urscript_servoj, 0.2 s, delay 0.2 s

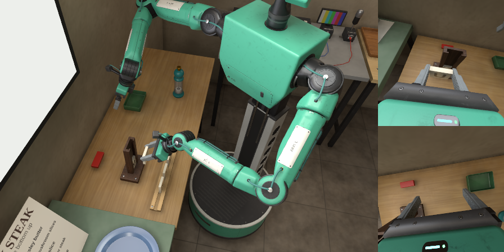R joints 26 80 -49 121 -131 79 99, 449 -484 254, 20 -28 -94, -81 -59 1, 110. L joints 54 15 -88 97 24 -45 -138, 547 -166 231, 44 -63 -64, -81 -58 0, 55. Torso joints 840. Base. Camera 953 454 1281, -47 -44 -77, -72 69 5
servoj([0.4455, 1.3900, -0.8483, 2.1200, -2.2870, 1.3738, 1.7229]) # right
rq_move(0) # right
servoj([0.9505, 0.2544, -1.5338, 1.7008, 0.4174, -0.7865, -2.4055]) # left
rq_move(128) # left
set_torso([0.840])
set_base([0.000, 0.000, 0.0000])

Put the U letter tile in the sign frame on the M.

servoj([0.4464, 1.3886, -0.8482, 2.1202, -2.2873, 1.3759, 1.7230]) # right
servoj([1.0136, 0.0956, -1.5193, 1.6302, 0.4564, -0.8766, -2.3784]) # left
rq_move(153) # left
set_base([0.000, 0.000, -0.0003])
